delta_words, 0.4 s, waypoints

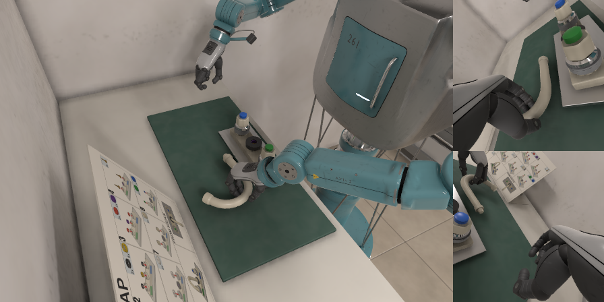R -37 542 836, 0 100 0, -67 0 -74, 16, tips 17 25 106, 17 68 108, 7 43 74. L 67 634 491, 0 100 0, 85 0 -53, 17, tips 15 -30 123, 23 -62 125, 6 -63 125. Base. Camera 1480, 2 70 71, 100 -3 0

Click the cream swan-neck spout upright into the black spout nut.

R right 0 close 1t500500500i500500500m500500500 L right 71 up 8 near 9 ccw 26 close 15t503477491i498513496m499511496 B500500500
